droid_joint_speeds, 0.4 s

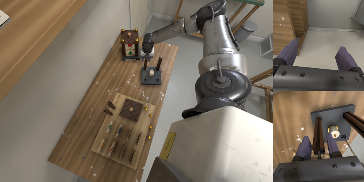R joints 59 81 -97 94 81 -53 -101, 370 -559 173, 0 0 -100, -89 -45 0, 38. L joints 76 101 -103 122 77 -66 23, 279 518 287, 0 0 -100, 0 100 0, 94. Torso joints 617. Base. Head -62 68. Camera 186 -50 861, 17 -33 -93, -89 -46 0

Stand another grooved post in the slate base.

[0.14, 0.16, 0.15, 0.28, -0.01, -0.31, 0.16, 0.48, 0.00, 0.00, 0.00, 0.00, 0.00, 0.00, 0.00, 0.00, 0.000, 0.000, 0.000, 0.000, 0.00, 0.00]
